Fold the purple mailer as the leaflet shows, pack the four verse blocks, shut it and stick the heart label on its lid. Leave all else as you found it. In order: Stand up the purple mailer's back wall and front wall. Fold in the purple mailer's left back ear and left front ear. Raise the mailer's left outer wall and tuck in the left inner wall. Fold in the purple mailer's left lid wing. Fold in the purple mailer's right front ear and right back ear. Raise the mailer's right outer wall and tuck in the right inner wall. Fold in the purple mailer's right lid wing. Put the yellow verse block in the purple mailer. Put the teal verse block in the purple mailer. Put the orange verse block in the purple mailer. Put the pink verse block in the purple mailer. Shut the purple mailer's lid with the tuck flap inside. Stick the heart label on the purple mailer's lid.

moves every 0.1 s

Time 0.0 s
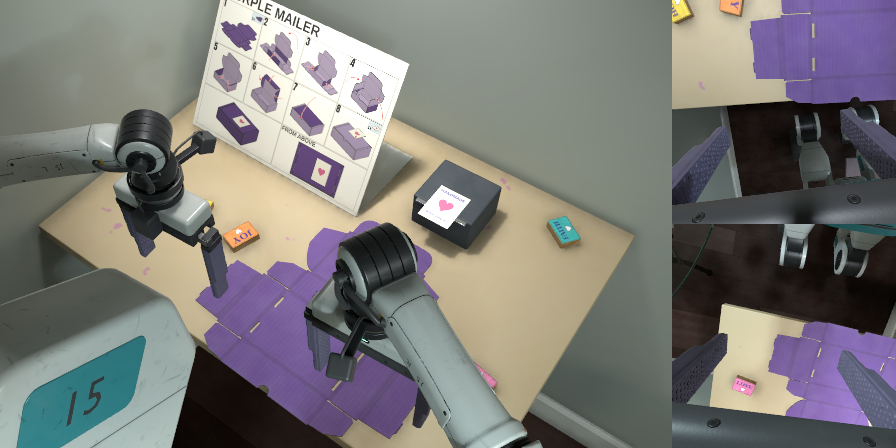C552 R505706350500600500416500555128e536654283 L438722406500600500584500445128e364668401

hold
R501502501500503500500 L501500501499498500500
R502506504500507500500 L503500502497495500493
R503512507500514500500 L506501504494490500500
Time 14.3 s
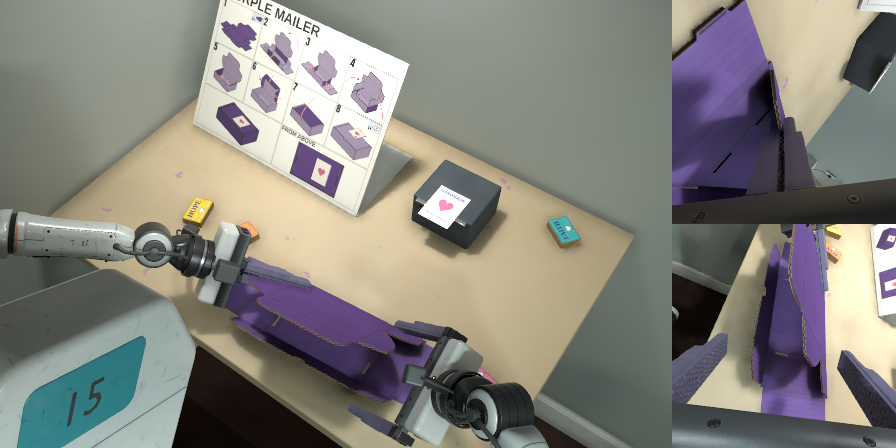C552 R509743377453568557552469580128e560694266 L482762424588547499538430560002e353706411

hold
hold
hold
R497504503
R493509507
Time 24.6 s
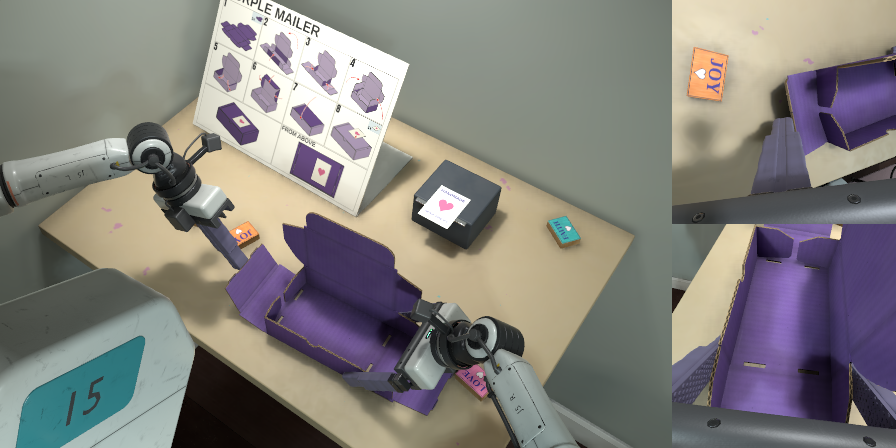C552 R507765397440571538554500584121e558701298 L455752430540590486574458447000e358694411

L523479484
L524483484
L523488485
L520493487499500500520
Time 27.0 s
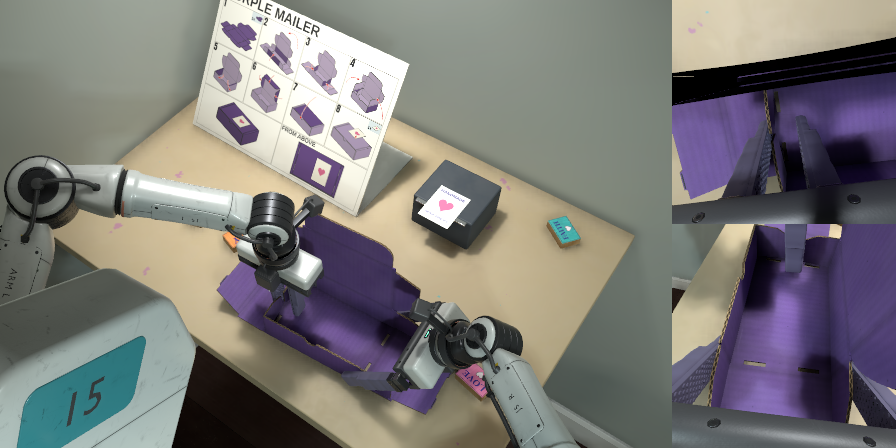C552 R507765397441571538554500584120e558701299 L474765418503599511584504447019e399681410

L497498503
L496497503500500500490
L495496503
L496496503
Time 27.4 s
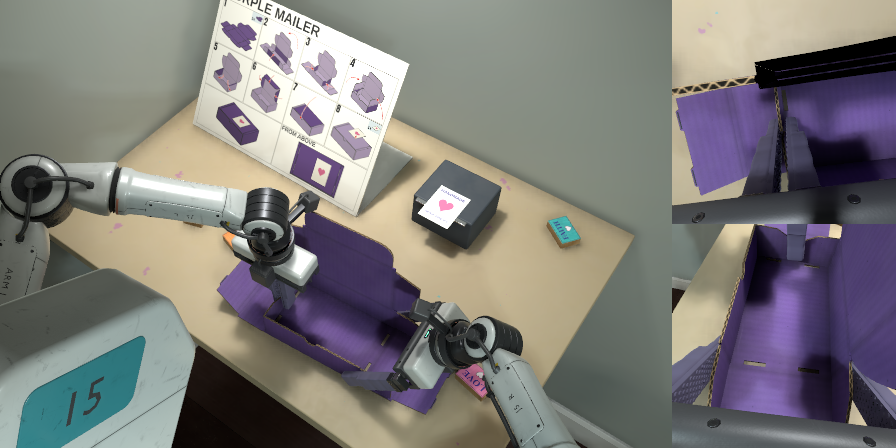C552 R507765397441571538554500584120e558701299 L472763419503599511584504446007e397680410

L498496501
L500497500
L501497500
hold
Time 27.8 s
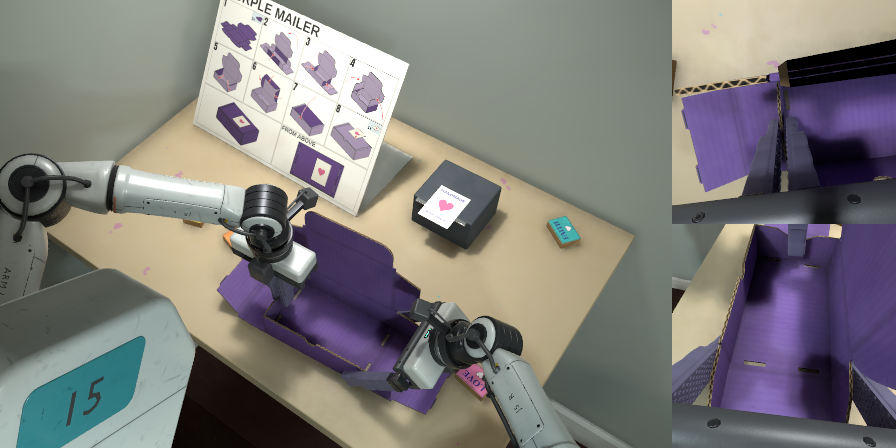C552 R507765397441571538554500584120e558701299 L472762419503599511584504446007e397680410

hold
L500499500
hold
hold
L500501500500500500511
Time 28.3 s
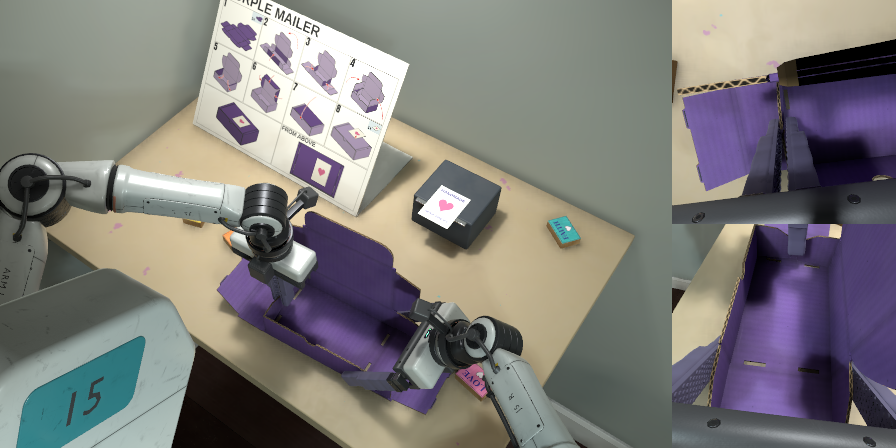C552 R507765397441571538554500584120e558701299 L472761419503599511584504446007e397679409

hold
hold
L500500500
L500499500
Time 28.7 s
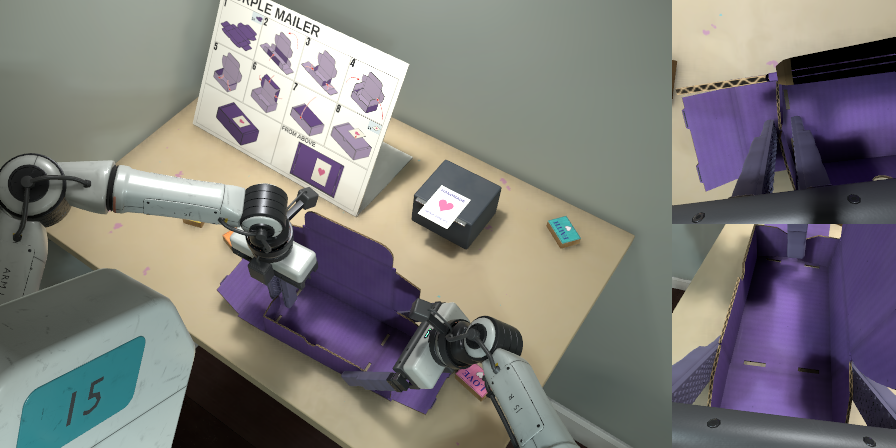C552 R507765397441571538554500584120e558701299 L472762419503599511584504446018e396679410

L500494500499500499500
L500488500498500498500
L500481500498501497500
L498477502497501495493e484493499
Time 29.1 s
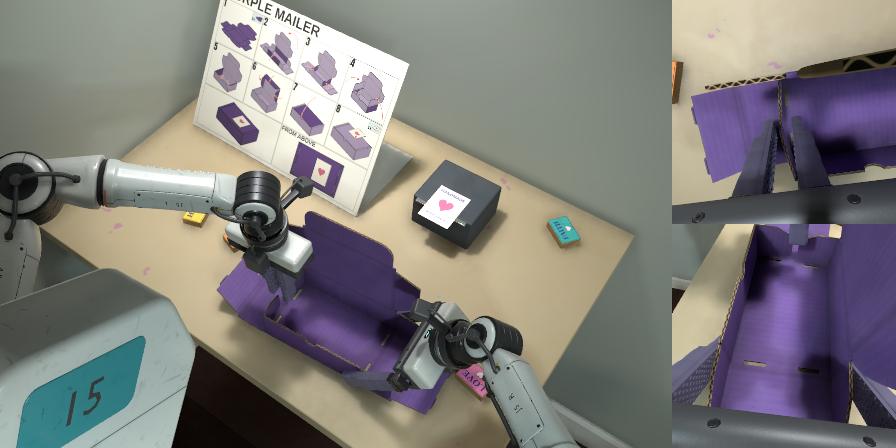C552 R507765397441571538554500584120e558701299 L472755419507599508584499446018e394678409

L490481507494501491500
L481489512492501488490
L477496515491502486500
L477499516491502486500
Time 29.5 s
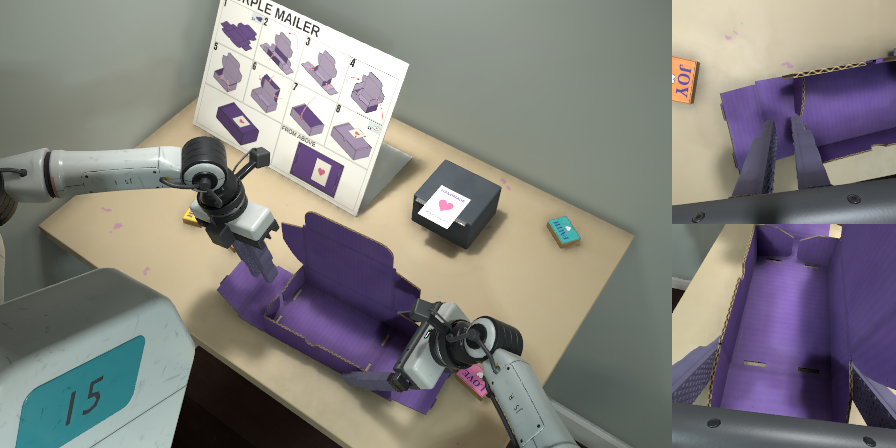C552 R507765397441571538554500584120e558701299 L464751425526597496580477445018e376682412

L476501515491502487500
L476504515491502487490
L476506516491501487500
L476507516491501487500
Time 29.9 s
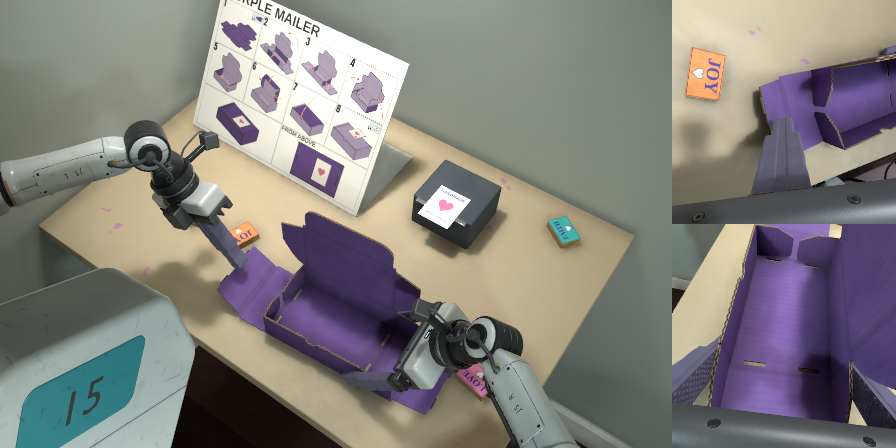C552 R507765397441571538554500584120e558701299 L453752432544588483572453448000e357694411

L477508515491502486500
R499501500500500501500 L480510513492502487500e479517493
R499499500502500503500 L491514505493501489500
R500498499503500506500 L505518497494501490500
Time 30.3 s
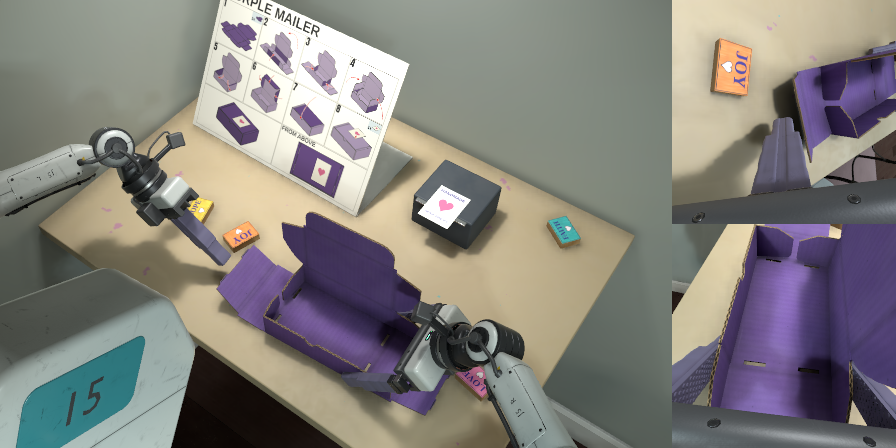C552 R507765397439568540554499584120e558702298 L447758435560575471560435454000e348703408

R501497500504500507500 L514519492495501493500
R501497500504500507500 L516517490497501496500
L511510493
R500499500 L504504497
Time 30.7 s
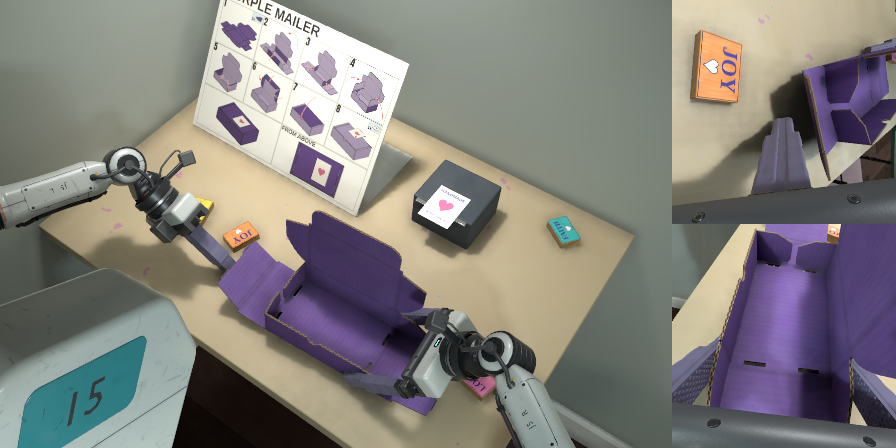C552 R507764397434562543554500584120e560707295 L452763432563570468556430455000e350707410

hold
hold
R501499500502500502500 L504501498
R501498500503500504500 L508502495
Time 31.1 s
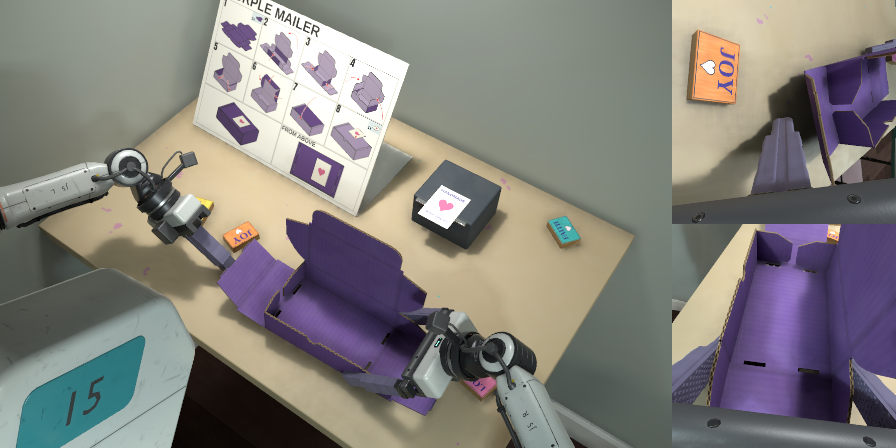C552 R507763397433560544554500584120e560708295 L454764432563571468556430455000e350707410

L511503492
L512502492
R500500500499500499500 L513501492
R500501500498500498500 L512499492
